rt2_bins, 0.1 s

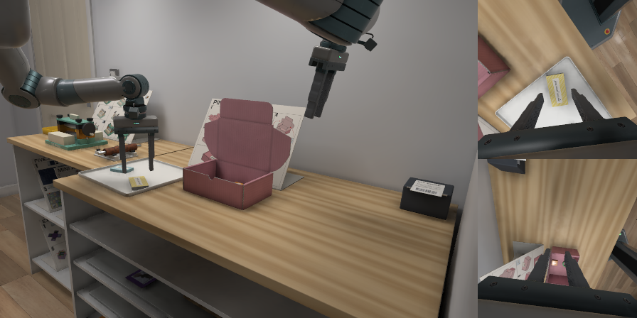R 741 -228 277, -2 21 -98, -99 -11 0, 37. L 482 242 64, 3 5 -100, -91 41 0, 72. Base. Camera -37 -671 375, 71 65 -26, 68 -73 4

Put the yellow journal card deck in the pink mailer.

0 128 128 128 128 128 128 181 128 130 117 128 128 128 112 128 128 128
